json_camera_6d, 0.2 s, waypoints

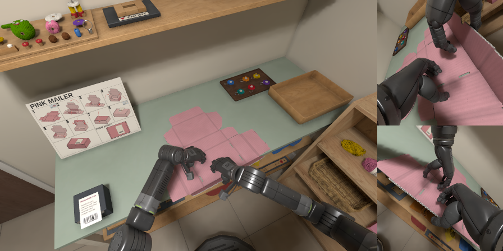R 130 216 791, -1 54 84, -58 -69 44, 46, tips 15 11 124, 21 71 125, 4 72 125, -12 72 122, -27 89 109. L 32 189 857, 2 60 80, -83 45 -33, 59, tips 15 -9 124, 20 -84 125, 5 -83 125, -12 -85 122, -27 -83 111. Base. Camera 1640, -4 -59 -80
{"right": {"position": [0.130, 0.216, 0.791], "rotation": [-0.813, 0.486, -0.319, -0.582, -0.686, 0.438], "gripper": 0.046, "thumb": [0.015, 0.011, 0.124], "index": [0.021, 0.071, 0.125], "middle": [0.004, 0.072, 0.125], "ring": [-0.012, 0.072, 0.122], "little": [-0.027, 0.089, 0.109]}, "left": {"position": [0.032, 0.189, 0.857], "rotation": [0.560, 0.654, -0.508, -0.828, 0.454, -0.329], "gripper": 0.059, "thumb": [0.015, -0.009, 0.124], "index": [0.020, -0.084, 0.125], "middle": [0.005, -0.083, 0.125], "ring": [-0.012, -0.085, 0.122], "little": [-0.027, -0.083, 0.111]}, "base": [0.000, 0.000, 0.000]}

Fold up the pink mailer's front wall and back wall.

{"right": {"position": [0.133, 0.216, 0.790], "rotation": [-0.811, 0.489, -0.322, -0.586, -0.683, 0.437], "gripper": 0.041, "thumb": [0.015, 0.011, 0.124], "index": [0.021, 0.066, 0.125], "middle": [0.004, 0.067, 0.125], "ring": [-0.012, 0.067, 0.122], "little": [-0.027, 0.090, 0.109]}, "left": {"position": [0.030, 0.196, 0.861], "rotation": [0.559, 0.652, -0.512, -0.829, 0.438, -0.348], "gripper": 0.059, "thumb": [0.015, -0.010, 0.124], "index": [0.021, -0.084, 0.125], "middle": [0.005, -0.083, 0.126], "ring": [-0.012, -0.085, 0.122], "little": [-0.028, -0.087, 0.109]}, "base": [0.000, 0.000, 0.000]}
